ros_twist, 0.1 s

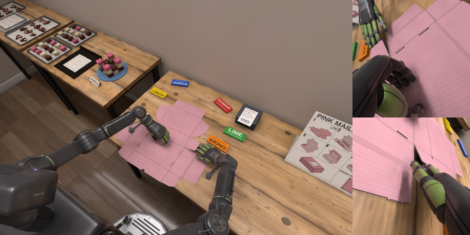R 598 -223 792, 13 -2 -99, 35 94 3, 29, tips 56 104 74, 27 143 97, 4 153 102, -18 145 98, -39 121 88. L 553 85 817, 1 0 -100, -3 100 0, 42, tips 15 -20 123, 21 -77 125, 4 -76 125, -12 -79 122, -28 -81 109. Base. Camera 142 -389 1842, 47 37 -80, 54 -84 -8

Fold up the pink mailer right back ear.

right_twist: {linear: {x: 0.009, y: 0.161, z: 0.149}, angular: {x: -0.28, y: 0.20, z: 0.26}}
right_gripper: {position: 0.029}
right_thumb: {thumb_x: 0.000, thumb_y: 0.000, thumb_z: 0.000}
right_index: {index_x: 0.000, index_y: 0.000, index_z: 0.000}
right_middle: {middle_x: 0.000, middle_y: 0.000, middle_z: 0.000}
right_ring: {ring_x: 0.000, ring_y: 0.000, ring_z: 0.000}
right_little: {little_x: 0.000, little_y: 0.000, little_z: 0.000}
left_twist: {linear: {x: 0.004, y: 0.003, z: -0.003}, angular: {x: 0.00, y: 0.00, z: 0.00}}
left_gripper: {position: 0.046}
left_thumb: {thumb_x: 0.000, thumb_y: 0.000, thumb_z: 0.000}
left_index: {index_x: 0.000, index_y: 0.000, index_z: 0.000}
left_middle: {middle_x: 0.000, middle_y: 0.000, middle_z: 0.000}
left_ring: {ring_x: 0.000, ring_y: 0.000, ring_z: 0.000}
left_little: {little_x: 0.000, little_y: 0.000, little_z: 0.000}
cmd_vel: {linear: {x: 0.000, y: 0.000}, angular: {z: 0.00}}
